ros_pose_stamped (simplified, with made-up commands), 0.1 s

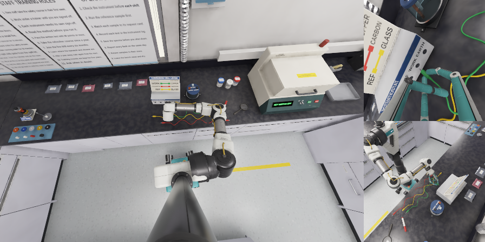R 602 3 62, 66 -10 -74, -72 16 -67, 39, tips 0 54 155, 10 6 199, -11 7 199. Base. Camera 35 -14 1107, 36 -5 -93, -16 -99 0
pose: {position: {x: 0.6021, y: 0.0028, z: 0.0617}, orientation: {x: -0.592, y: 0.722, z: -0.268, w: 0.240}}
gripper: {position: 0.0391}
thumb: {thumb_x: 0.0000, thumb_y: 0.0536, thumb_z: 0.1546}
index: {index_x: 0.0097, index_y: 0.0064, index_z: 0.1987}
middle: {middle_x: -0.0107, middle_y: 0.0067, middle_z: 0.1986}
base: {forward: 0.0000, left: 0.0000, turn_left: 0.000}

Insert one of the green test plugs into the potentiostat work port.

pose: {position: {x: 0.6084, y: -0.0018, z: 0.0584}, orientation: {x: -0.598, y: 0.716, z: -0.268, w: 0.240}}
gripper: {position: 0.0237}
thumb: {thumb_x: 0.0000, thumb_y: 0.0537, thumb_z: 0.1545}
index: {index_x: 0.0008, index_y: 0.0064, index_z: 0.1962}
middle: {middle_x: -0.0017, middle_y: 0.0054, middle_z: 0.1952}
base: {forward: 0.0000, left: -0.0001, turn_left: 0.000}
